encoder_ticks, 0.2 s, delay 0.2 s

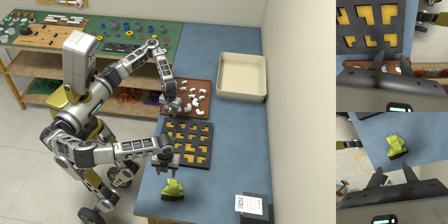R joints 117 17 -119 69 -58 82 -62, 533 -110 184, 0 0 -100, 97 26 0, 55. L joints 115 72 -119 123 -86 81 -40, 355 298 84, 0 -1 -100, -100 -2 0, 42. Torso joints 362. Base. Camera 855 -704 1292, -31 61 -73, 90 44 -2
3384,2242,694,2831,1389,2985,1341,55,3360,2872,692,3451,1065,2975,1592,42,362,0,0,2048

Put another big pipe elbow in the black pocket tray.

3383,2242,694,2831,1388,2984,1342,55,3376,3123,726,3447,1006,3086,1260,43,363,0,0,2048
